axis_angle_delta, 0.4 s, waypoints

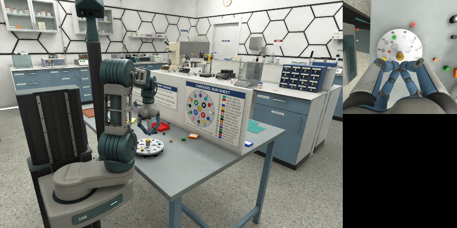R -56 408 971, 0 1 -100, 53 85 1, 10, tips 0 -15 157, 15 0 157, 0 14 158, -15 0 157. Base. Camera 762 -120 1407, -73 60 -33, 63 77 2

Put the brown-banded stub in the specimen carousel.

position: -1.5 -6.5 -5.5; rotation: -0.10 0.05 -0.99 5.0; gripper: 0.0; thumb: 0.0 0.6 -0.2; index: -0.8 0.0 -0.4; middle: 0.0 -1.0 -0.5; ring: 0.9 0.0 -0.5
base: 0.0 0.0 0.0
